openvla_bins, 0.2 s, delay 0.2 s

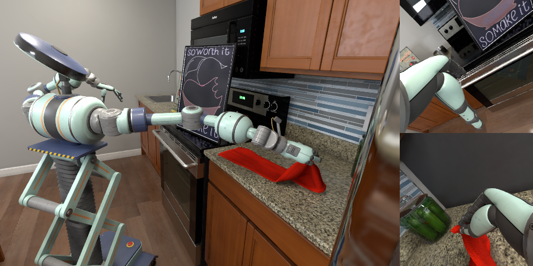R 432 88 813, 77 29 56, 48 31 -82, 0, tips 15 38 125, 23 49 125, 7 52 126, -10 43 55. L -570 -201 1405, 12 91 40, -84 30 -45, 96, tips 15 12 123, 21 -106 124, 4 -106 125, -13 -107 122. Camera 1388, 3 -95 -32

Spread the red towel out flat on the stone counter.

117 138 114 129 132 128 0 128 128 128 128 128 128 128 128 128 128 128 128 128 128 128 128 128 128 255 128 128 128 128 128 128 128 128 128 128 128 128
